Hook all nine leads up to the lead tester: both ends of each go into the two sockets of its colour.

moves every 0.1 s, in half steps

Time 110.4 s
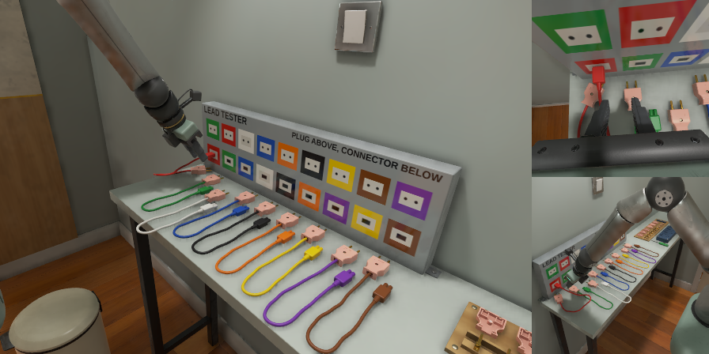C525 R455584457537584538571500430032e402466384

R501530407
R503534424
R512542453
R515538478498502500500
hold
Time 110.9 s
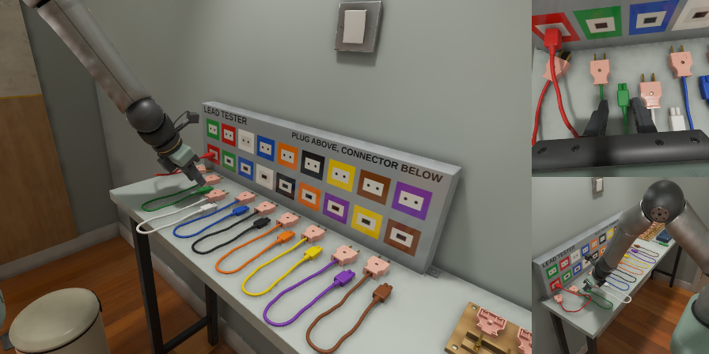C525 R457594440537585538571500430035e392470391

hold
R500500500
hold
R504510502500500500496
R511524507500498500500
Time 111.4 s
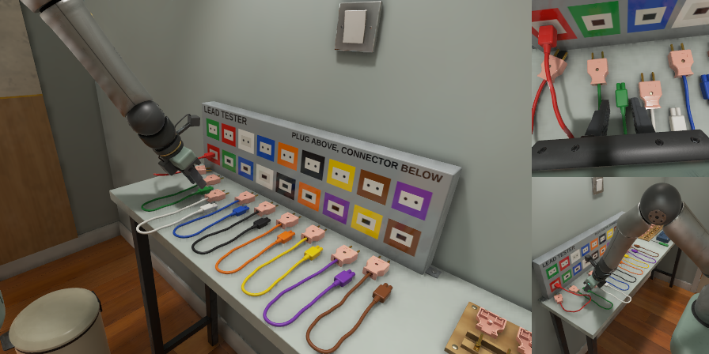C525 R458596441537585538571500430031e392471392

R517530510e507530527
R515528510e505528525
R509520507e504520517
Re503510506
hold
